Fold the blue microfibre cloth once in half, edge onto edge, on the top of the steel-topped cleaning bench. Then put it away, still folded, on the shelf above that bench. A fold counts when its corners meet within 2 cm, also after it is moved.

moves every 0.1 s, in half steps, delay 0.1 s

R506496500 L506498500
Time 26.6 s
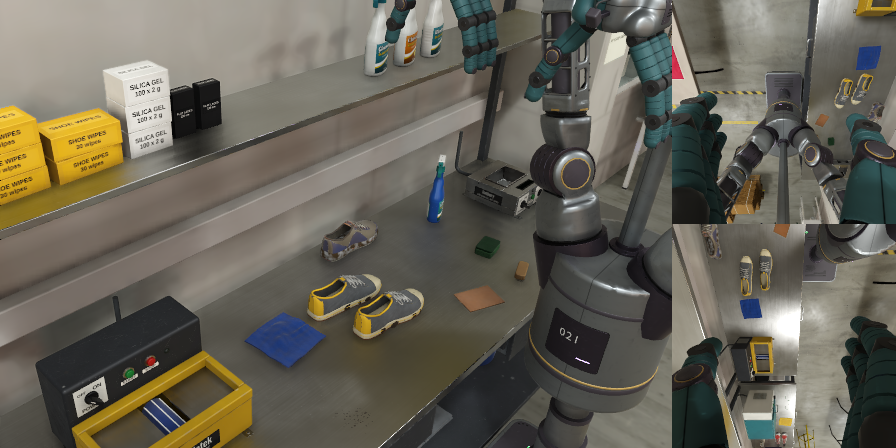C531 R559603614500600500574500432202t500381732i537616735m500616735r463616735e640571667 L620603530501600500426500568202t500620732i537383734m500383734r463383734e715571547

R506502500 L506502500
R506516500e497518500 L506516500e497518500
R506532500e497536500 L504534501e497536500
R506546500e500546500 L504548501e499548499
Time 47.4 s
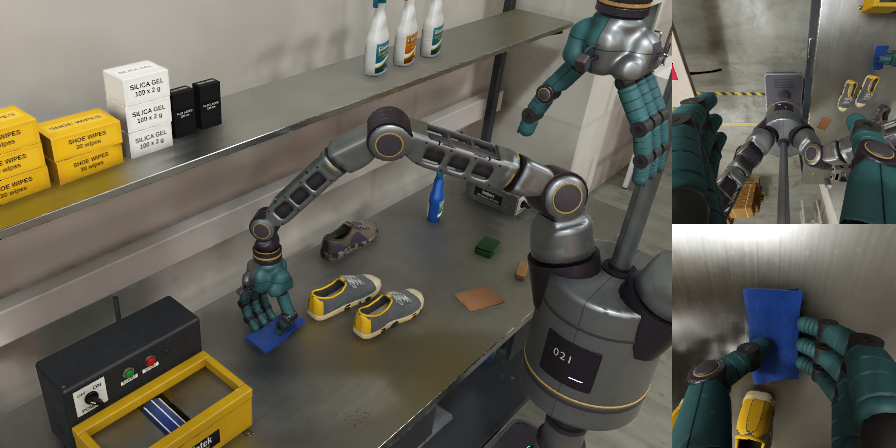C531 R467832647505600496422507563040t500465732i537533735m500533735r463533735e542667640 L620621530501600500426500568202t500620732i537383734m500383734r463383734e716588547

Rt500505500i500495500r500494500
R504502501t500505500i500495500m500495500r500495500
Rt500505500i500495500m500495500r500495500
R503504503t500505500i500495500r500495500
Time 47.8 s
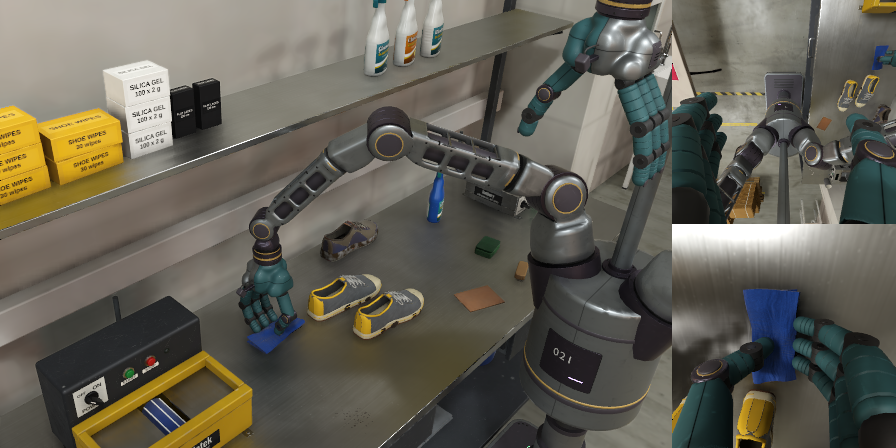C531 R467832646505600495422507563028t500470732i537526735m500526734r463526735e542667640 L620621530501600500426500568202t500620732i537383734m500383734r463383734e716588547

Rt500501500i500495500m500495500r500495500
Ri500495500m500495500r500495500
Ri500495500m500495500r500495500
R504502501i500495500m500495500r500495500
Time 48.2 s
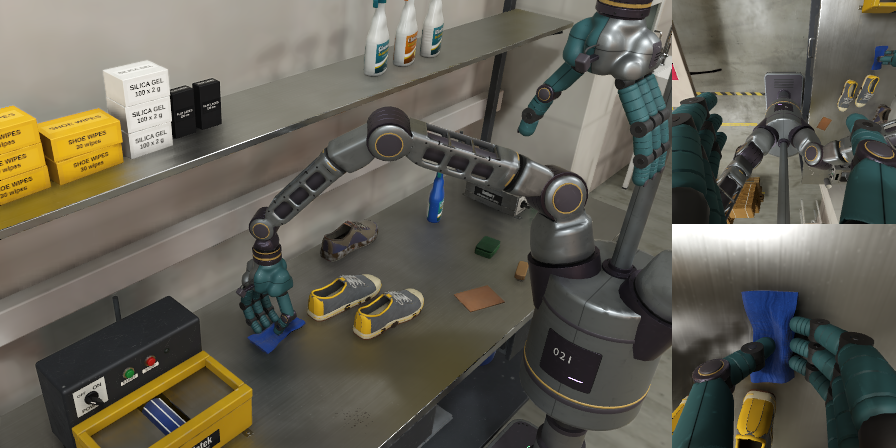C531 R467832646505600495422507563022t500471732i537520735m500521735r463520735e542667640 L620621530501600500426500568202t500620732i537383734m500383734r463383734e716588547

Ri500495500m500495500r500494500
R504504501i500495500m500495500r500494500
Ri500495500m500495500r500494500
Ri500495500m500495500r500494500
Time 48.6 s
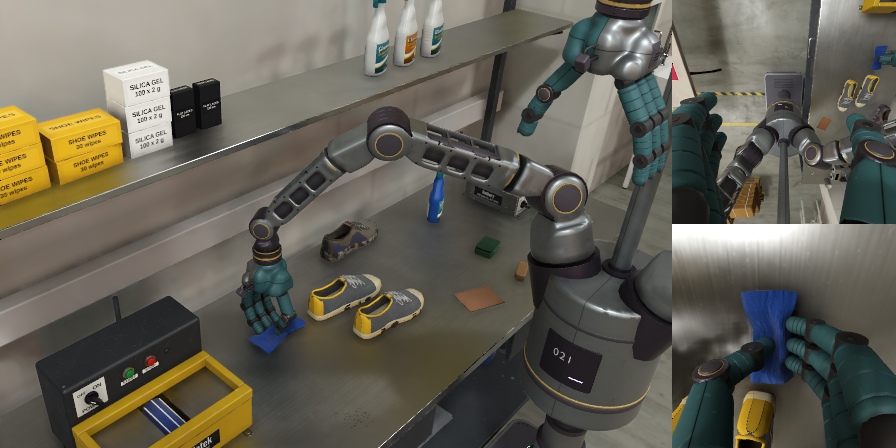C531 R467832646505600495422507563018t500471732i537515735m500517735r463515735e542667640 L620621530501600500426500568202t500620732i537383734m500383734r463383734e716588547

Ri500495500m500494500r500494500
Ri500495500m500494500r500494500
Ri500494500m500494500r500495499
Rm500494500
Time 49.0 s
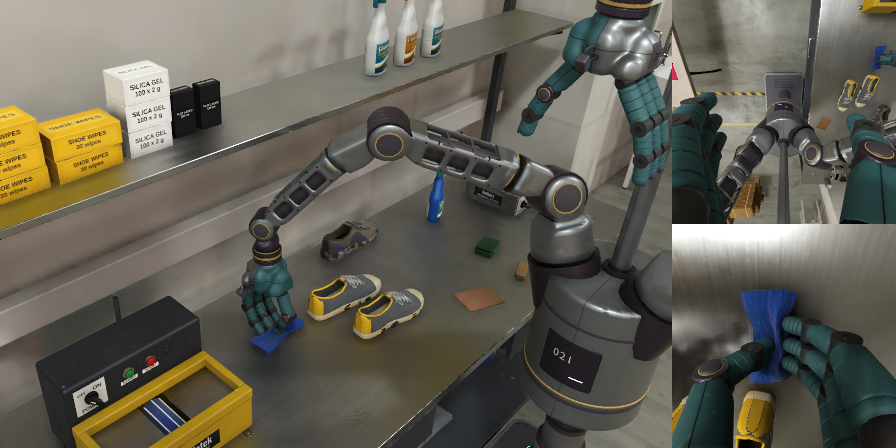C531 R467832646505600495422507563011t500471732i537509735m500510735r463508735e542667640 L620621530501600500426500568202t500620732i537383734m500383734r463383734e716588547

R504502501t500503499i500499499m500499499
Rt500507498i500498498m500498498r500496498
R504504501t500509497i500497498m500497498r500495498
Rt500508498
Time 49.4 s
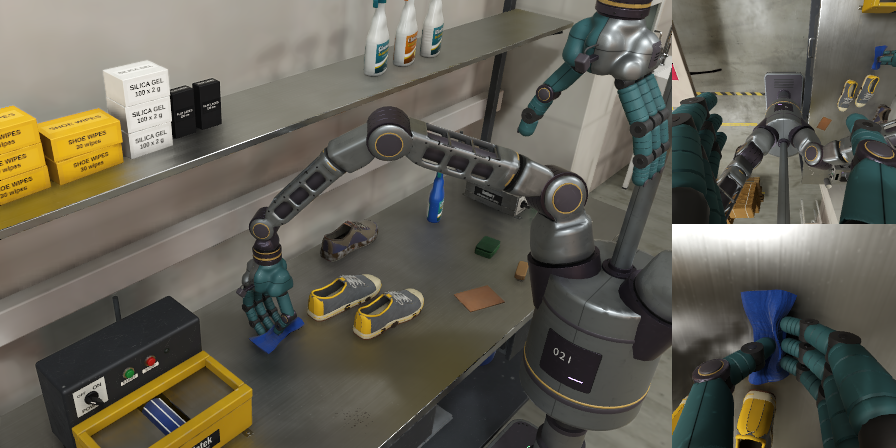C531 R467832646505600495422507563007t500473731i537506734m500507734r463505734e542667640 L620621530501600500426500568202t500620732i537383734m500383734r463383734e716588547

hold
hold
hold
hold
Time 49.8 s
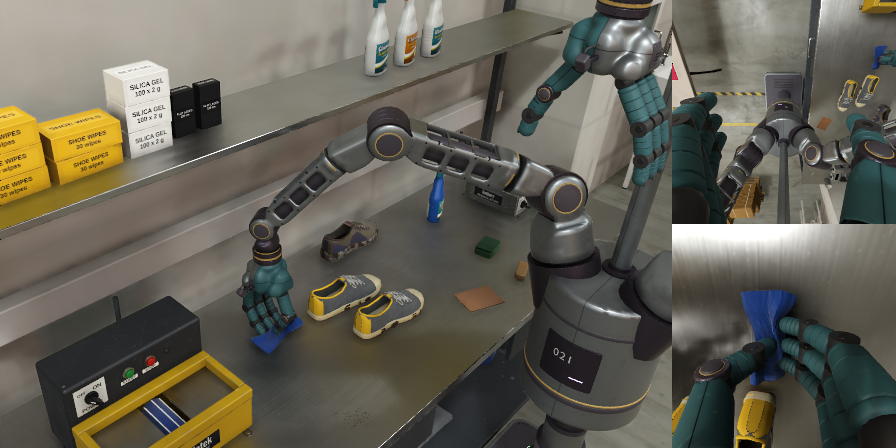C531 R467832646505600495422507563005t500474731i537505734m500507734r463503733e542667640 L620621530501600500426500568202t500620732i537383734m500383734r463383734e716588547

hold
hold
R506484500t500504499i500499500m500498499r500499500
R507470498t500503499
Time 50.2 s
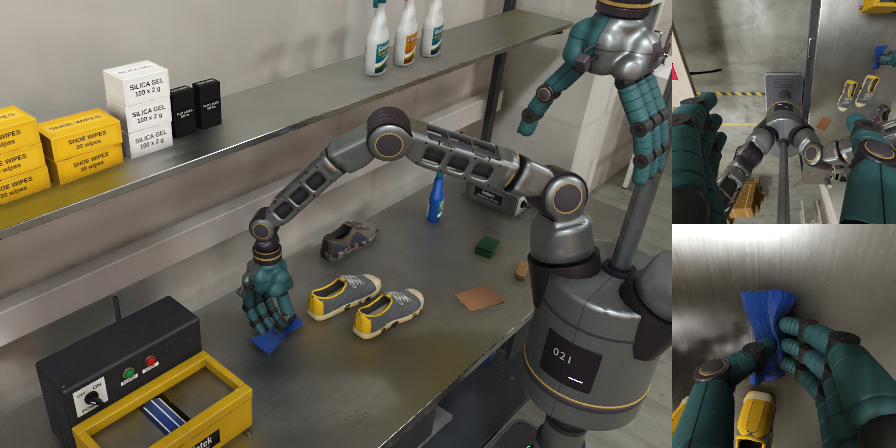C531 R467832646505600495422507563005t500474731i537505734m500507734r463503734e542667640 L620621530501600500426500568202t500620732i537383734m500383734r463383734e716588547

R510452496i500501500m500499500
R514440491i500501500
R524420481t500502500r500499500
R536408471r500501500
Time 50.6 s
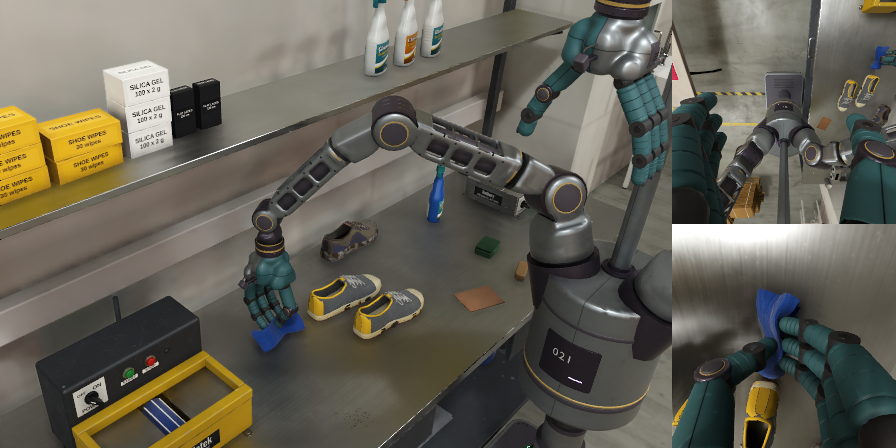C531 R468823645504600496422506563005t500475731i537506734m500508734r463503734e545659639 L620621530501600500426501568202t500620732i537383734m500383734r463383734e716588547

R553408457501500499500t500501500
R566418447503500500500
R574430438
R580436435503502497500
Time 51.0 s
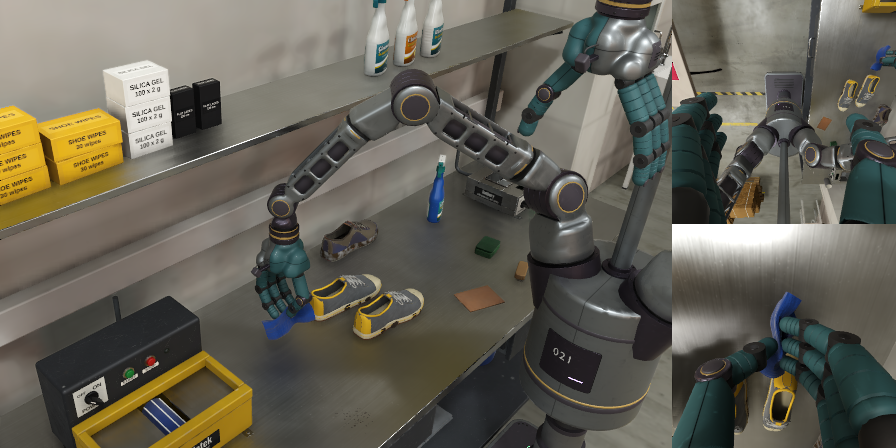C531 R479806636502600496422504563005t500475731i537506734m500508735r463504734e555641636 L620621530501600500426501568202t500620732i537383734m500383734r463383734e716588547

R581438434503502497500r500499500
R581440434
R582438435504500499500
R581440434
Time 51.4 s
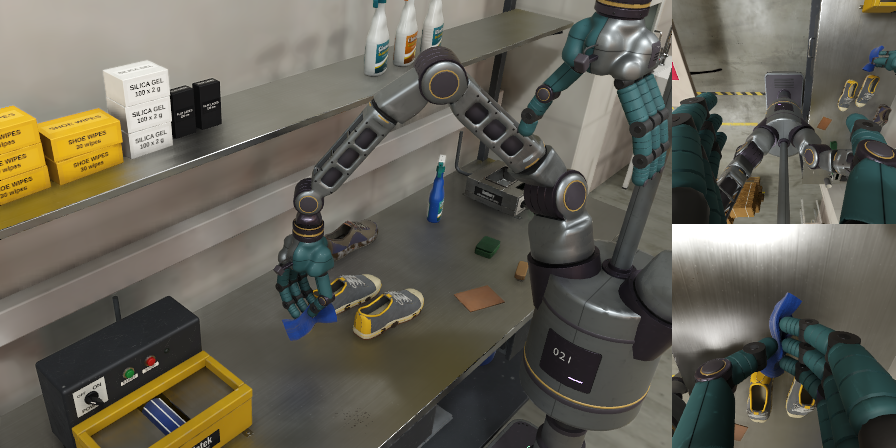C531 R495794622500600498423502564005t500475731i537506734m500508735r463504734e568624630 L620621530501600500426501568202t500620732i537383734m500383734r463383734e716588547

R580440432501500499500
R575444439501500499500
R564452451503500497500
R546466464
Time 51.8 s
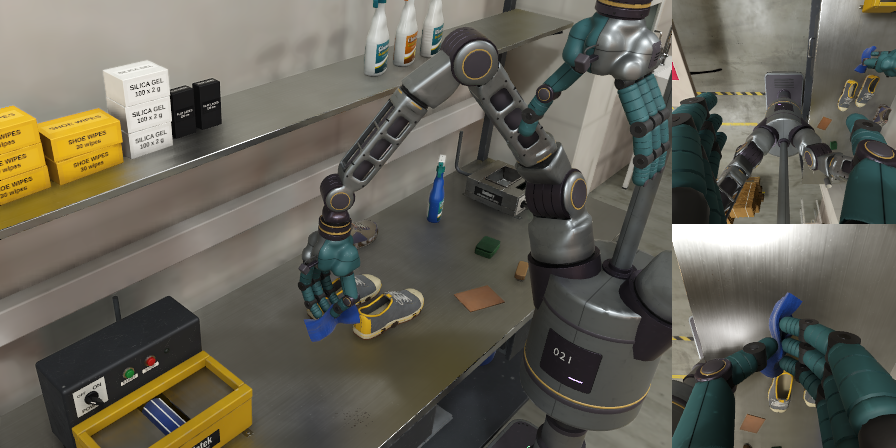C531 R511783610498600499423499564005t500475731i537506734m500508735r463503734e582611626 L620621530501600500426501568202t500620732i537383734m500383734r463383734e716588547

R524482481
R508492494
R501496501500500497500
hold
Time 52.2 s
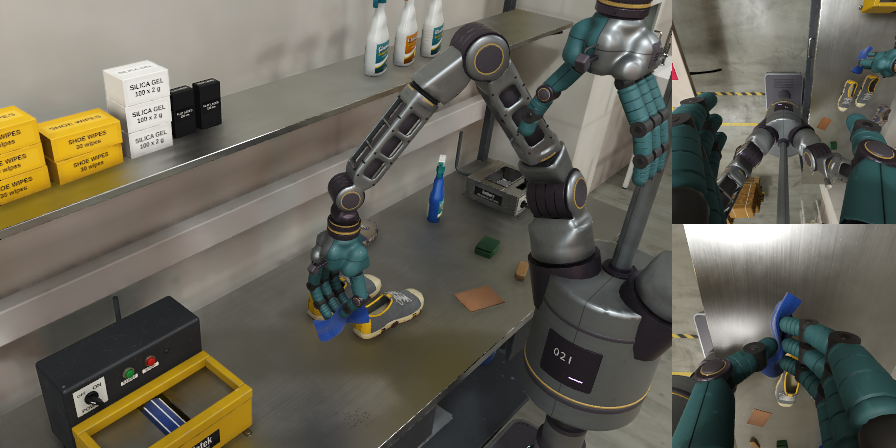C531 R515780606500600500423500564005t500475731i537506734m500508735r463503734e587608625 L620621530501600500426501568202t500620732i537383734m500383734r463383734e716588547

hold
hold
R504496499
hold
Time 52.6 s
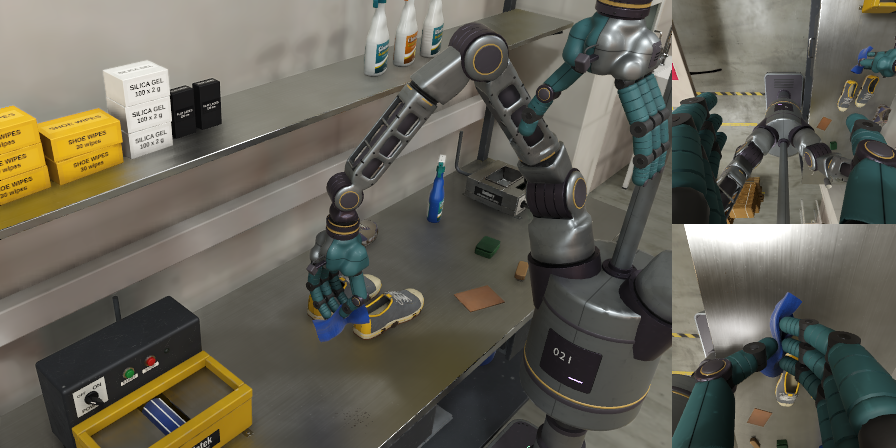C531 R515780606500600500423500564005t500475731i537506734m500508735r463503734e587608625 L620621530501600500426500568202t500620732i537383734m500383734r463383734e716588547

hold
hold
hold
hold
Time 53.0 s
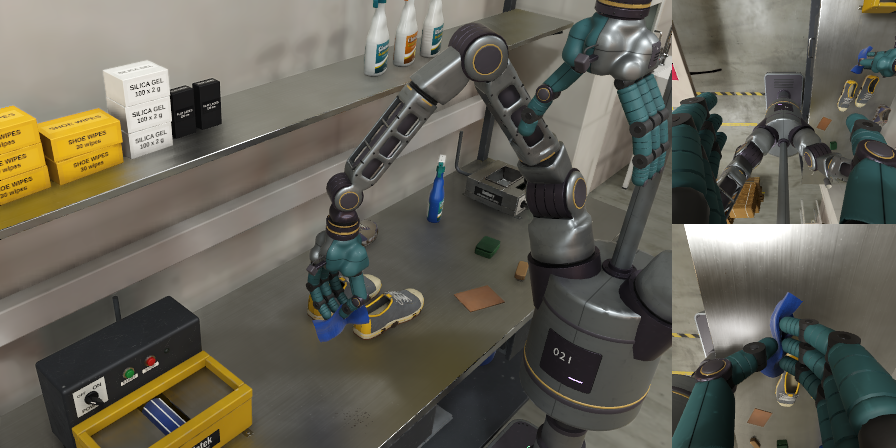C531 R515780606500600500423500564005t500475731i537506734m500508735r463503734e586608625 L620621530501600500426500568202t500620732i537383734m500383734r463383734e716588547

hold
R504474501501500501500
R504450504
R504418504503502503500
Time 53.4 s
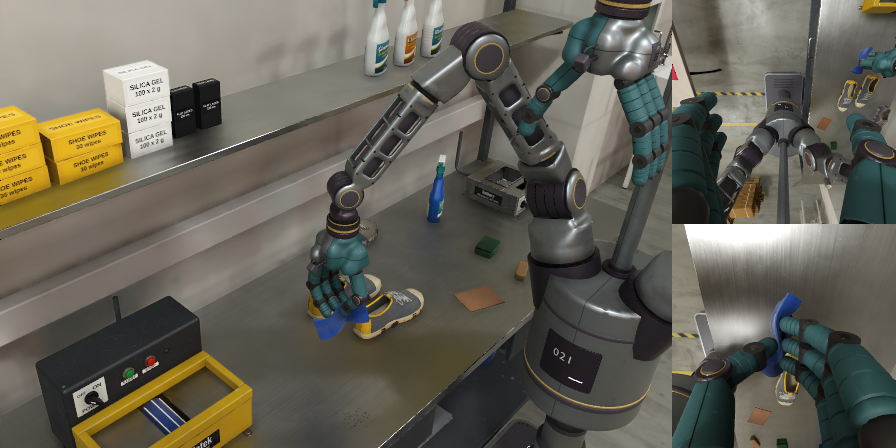C531 R515777606500600500423499564005t500475731i537506734m500508735r463503734e587608625 L620621530501600500426500568202t500620732i537383734m500383734r463383734e716588547

R507400507504502504500
R506386506506502506500
R507384507
R504382507506500503500
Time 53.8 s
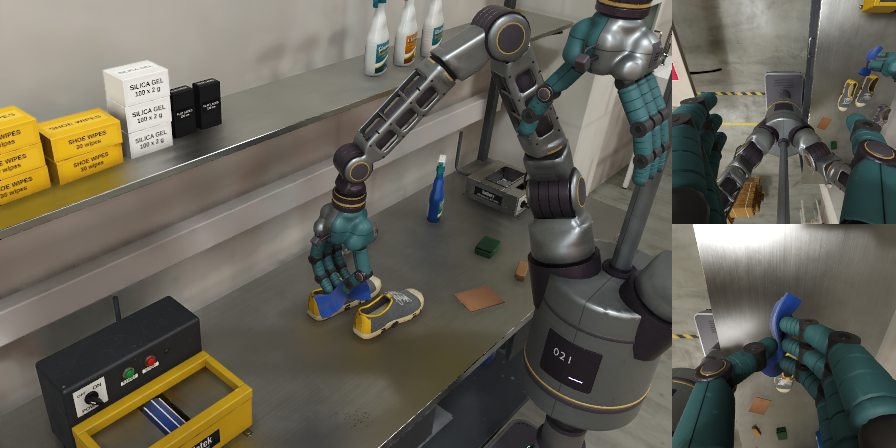C531 R515757608496600502424495565005t500475731i537506734m500508735r463503734e599599634 L620621530501600500426501568202t500620732i537383734m500383734r463383734e716588547

R503384508506500503500
R504384507506502503500
R507384507507502501500
R507382507509502503500
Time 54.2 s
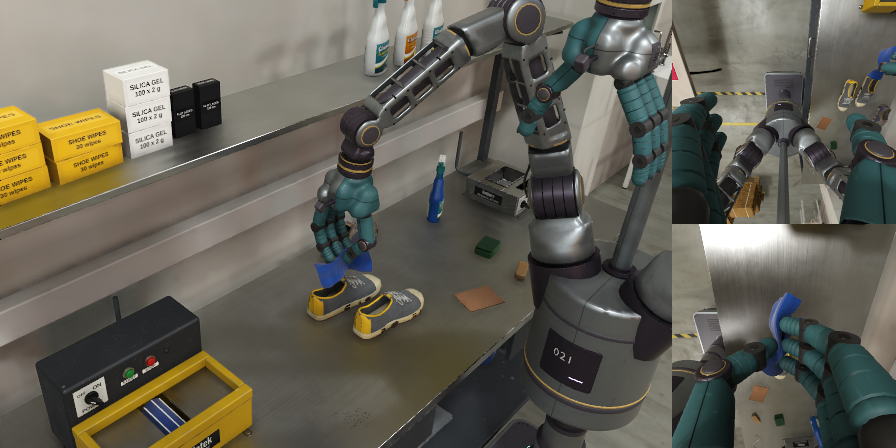C531 R515734610492600504425491565005t500475731i537506734m500508735r463503734e610594648 L620621530501600500426501568202t500620732i537383734m500383734r463383734e715589547

R507382507509502503500
R507382507506502503500
R507384507506500503500
R507384507507500501500
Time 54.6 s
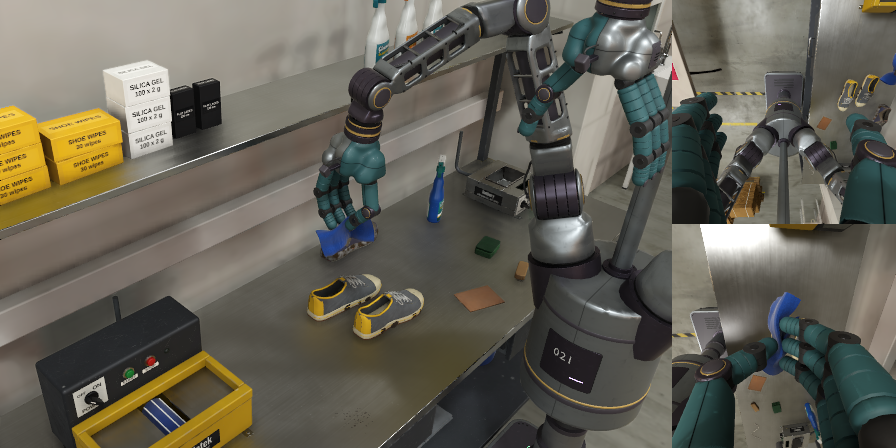C531 R516710611488599508426486566005t500475731i537506734m500508735r463503734e616593662 L620621530501600500426500568202t500620732i537383734m500383734r463383734e716589547

R507384507507502501500
R506384506507502501500
R507384507506502503500
R507384507506502503500
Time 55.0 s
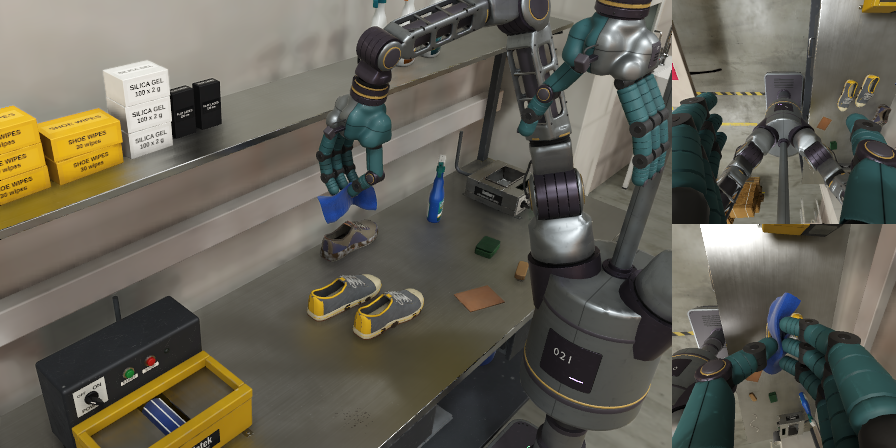C531 R516687613486598511427482565005t500475731i537506734m500508735r463503734e619594669 L620621530501600500426501568202t500620732i537383734m500383734r463383734e716589547

R507384507507502504500
R507384507509502503500
R506384506509502503500
R502384510507502504500
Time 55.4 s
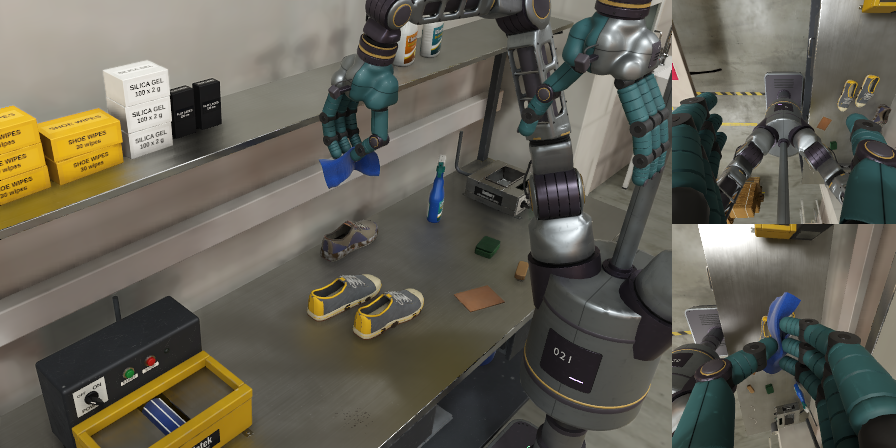C531 R517663615483597514428478566005t500475731i537506734m500508735r463503734e620594671 L620621530501600500426501568202t500620732i537383734m500383734r463383734e716588547

R496386516509502506500
R483392529509502506500
R470404540509502506500
R450432557
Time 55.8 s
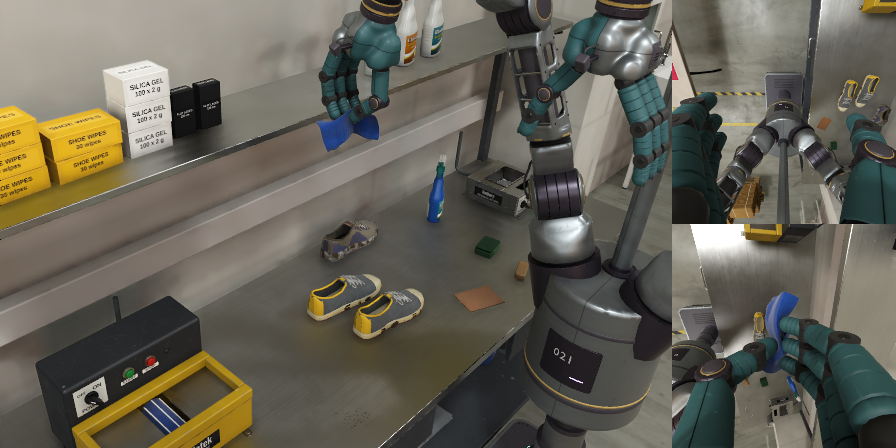C531 R514641620479596518430473565005t500475731i537506734m500508735r463503734e619593666 L620621530501600500426501568202t500620732i537383734m500383734r463383734e716588547

R435460570
R425490578
R422510578
R423524576e471506458
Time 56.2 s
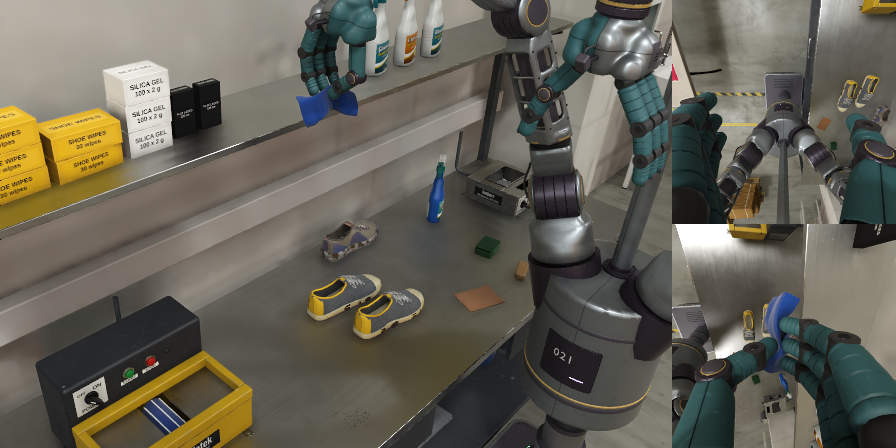C531 R500635633480596518429473565005t500475731i537506734m500508735r463503734e615593656 L620621530501600500426500568202t500620732i537383734m500383734r463383734e716588547

R425528575
R428528572
R430530569
R443530556
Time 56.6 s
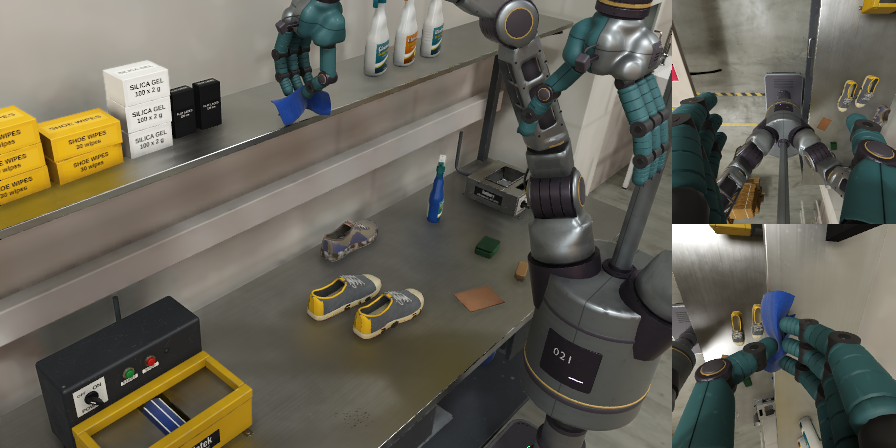C531 R484642648481596519429473566005t500475731i537506734m500508735r463503734e606596647 L620621530500600500426500568202t500620732i537383734m500383734r463383734e716588547

R458530543
R469526534
R474526527
R474522527
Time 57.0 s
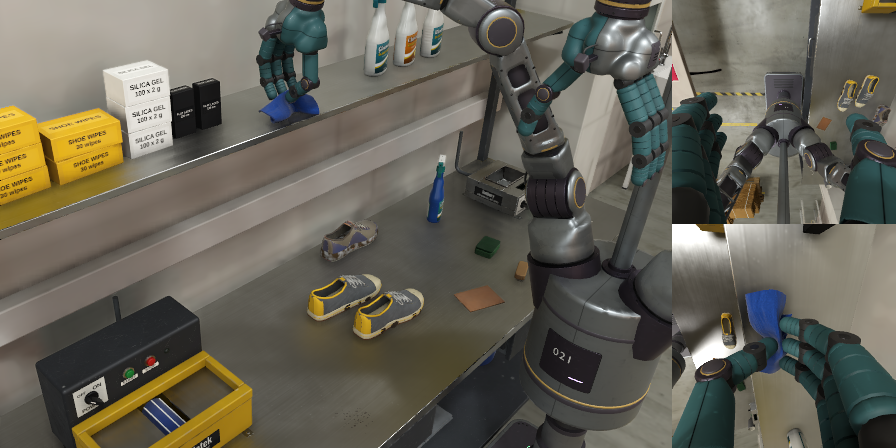C531 R474649658480596519430472566005t500475731i537506734m500508735r463503734e599599644 L620621530501600500426500568202t500620732i537383734m500383734r463383734e716588547

R471520527
R471514530
R474510527
R486504517
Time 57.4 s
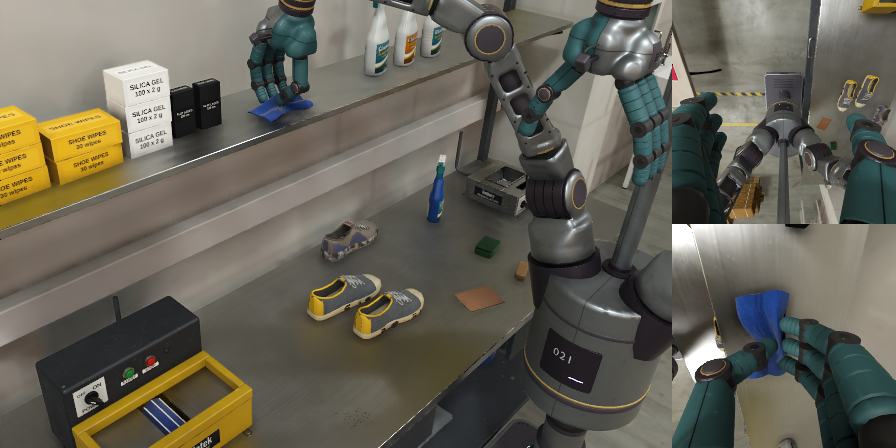C531 R468653663479596519430472566005t500475731i537506734m500508735r463503734e594602643 L620621530501600500426500568202t500620732i537383734m500383734r463383734e716588547

hold
R506494500503500503500
hold
hold
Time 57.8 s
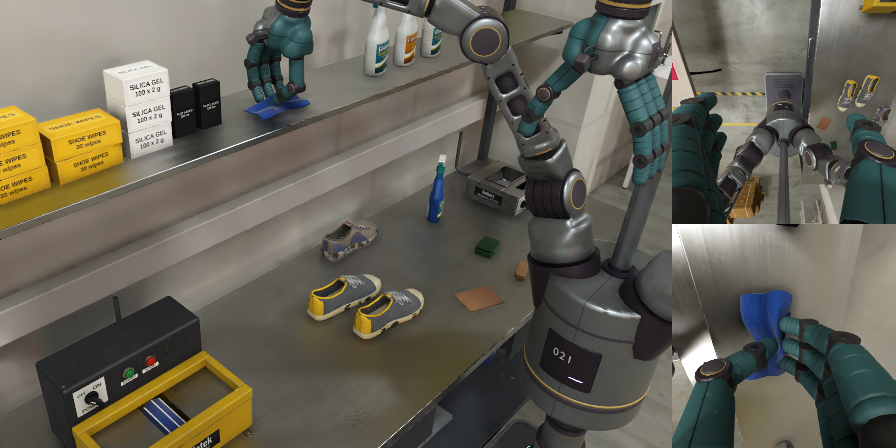C531 R466654665479596520430471565005t500475731i537506734m500508735r463503734e592603643 L620621530501600500426500568202t500620732i537383734m500383734r463383734e716588547

hold
Rr500501500
R506494500t500495500i500509501m500507500r500510501
R506490500t500486501i500525502m500519500r500518500
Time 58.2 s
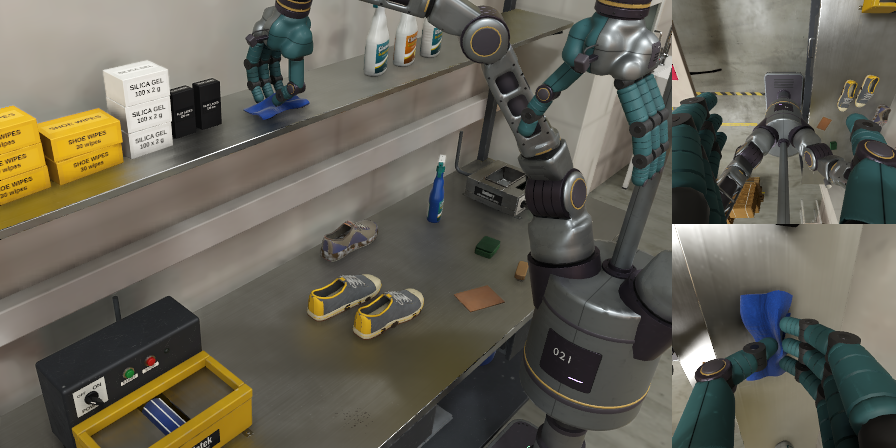C531 R466654665479596520430471565005t500475731i537506734m500508735r463504734e592603643 L620621530501600500426500568202t500620732i537383734m500383734r463383734e716588547

R506488500t500480501i500534501m500528500r500536501
R506486500t500482501i500526500m500521500r500529500
R506482500t500486500i500516499m500518500r500521500
R507474498t500490500
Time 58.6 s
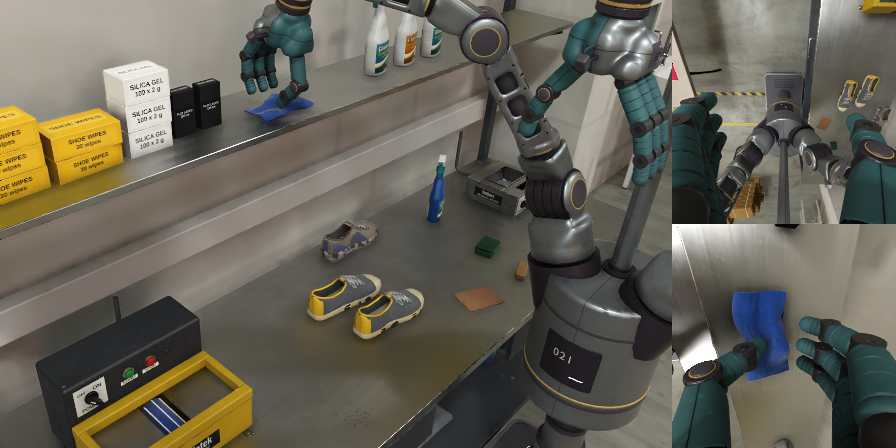C531 R466652665478596520430470565045t500459732i537536735m500532734r463534735e592603643 L620621530501600500426500568202t500620732i537383734m500383734r463383734e716588547

R508468497t500497500i500503500
R510460496t500502500
R513456493
R520450486t500503500
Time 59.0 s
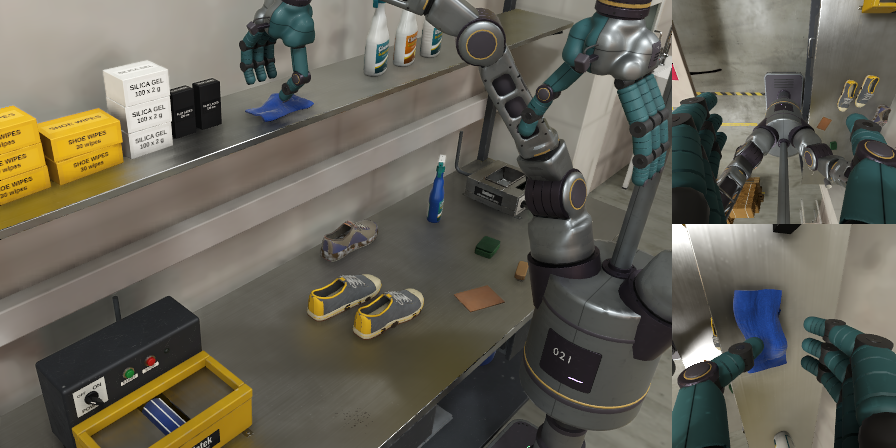C531 R467647664478595520430470565063t500451732i537543734m500542735r463543735e590604642 L620621530501600500426500568202t500620732i537383734m500383734r463383734e716588547

R528444480
R541448470
R549458461
R556468454
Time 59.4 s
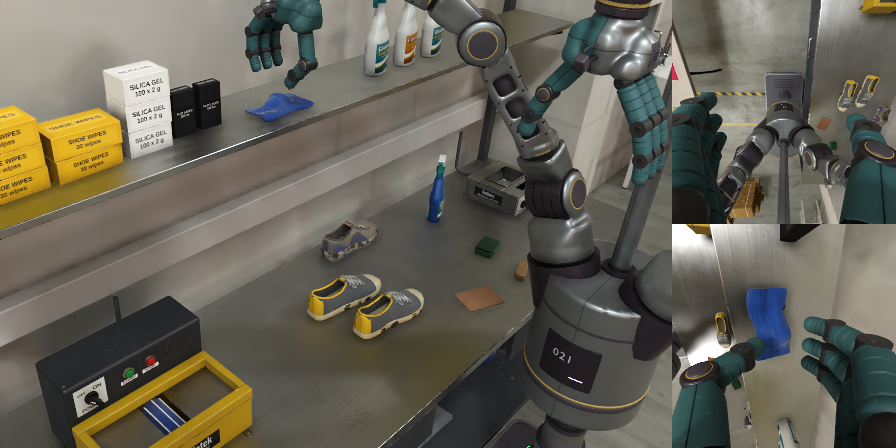C531 R472636659478595520430470565060t500454732i537543735m500542735r463543735e590604641 L620621530501600500426501568202t500620732i537383734m500383734r463383734e716588547

R559472451
R559476451499500499500
R556478454
R549480461
